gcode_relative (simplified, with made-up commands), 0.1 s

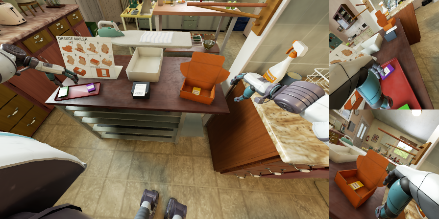R 708 -214 191, 33 21 -92, 87 31 38, 74, tips 22 10 153, 29 106 155, 6 105 155. L 538 860 93, 6 3 -100, -63 78 -1, 74, tips 21 -11 154, 30 -105 155, 5 -105 154. Base. Head 18 55. Camera 179 23 622, 55 18 -82, 31 -95 0

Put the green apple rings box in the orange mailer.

T1 G91 G1 X0.0 Y0.0 Z0.0 A0.0 B0.0 C0.0 S74.8
T2 G91 G1 X-4.7 Y13.0 Z-3.8 A0.0 B0.0 C0.0 S73.6
